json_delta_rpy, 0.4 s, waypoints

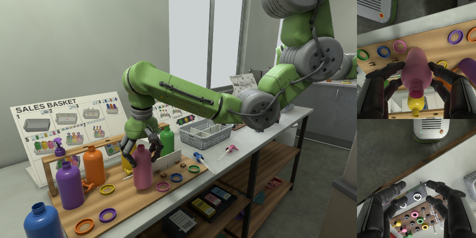R 528 -192 1039, 0 0 -100, 0 100 0, 41, tips 18 -29 147, 18 28 147, -18 28 147, -18 -28 147. L 204 555 972, 19 5 -98, -27 96 -1, 43, tips 19 30 146, 18 -30 146, -18 -29 146, -18 29 146. Base. Camera -348 569 1276, 92 -22 -31, -23 -97 0

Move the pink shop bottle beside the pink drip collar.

{"right": {"position": {"x": -0.1, "y": 0.1, "z": -0.2}, "grip": 0.33, "thumb": {"thumb_x": 0.0, "thumb_y": -0.1, "thumb_z": 0.5}, "index": {"index_x": 0.0, "index_y": 0.3, "index_z": 0.1}, "middle": {"middle_x": 0.0, "middle_y": 0.3, "middle_z": 0.1}, "ring": {"ring_x": 0.0, "ring_y": -0.3, "ring_z": 0.1}}, "left": {"position": {"x": -1.6, "y": 0.3, "z": -5.9}, "rotation": {"roll": 0.3, "pitch": 0.2, "yaw": 0.1}, "grip": 0.23, "thumb": {"thumb_x": -0.3, "thumb_y": -14.9, "thumb_z": -4.3}, "index": {"index_x": 0.0, "index_y": 22.6, "index_z": -6.5}, "middle": {"middle_x": 0.0, "middle_y": 21.2, "middle_z": -6.3}, "ring": {"ring_x": 0.0, "ring_y": -22.0, "ring_z": -6.1}}, "base": {"forward": 0.1, "left": 0.0, "turn_left": 0.0}}
